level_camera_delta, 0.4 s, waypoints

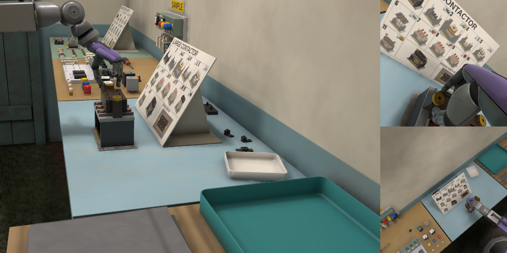R -233 321 1269, -3 100 -1, 99 3 14, 18, tips 15 23 122, 15 75 123, 6 36 87, -8 31 78, -18 33 70. Base. Camera 479, 2 34 94, 100 -5 0

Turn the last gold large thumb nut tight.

R500500501501499500490t501504499i501493500m500499499r500500499l501500499 B500500500
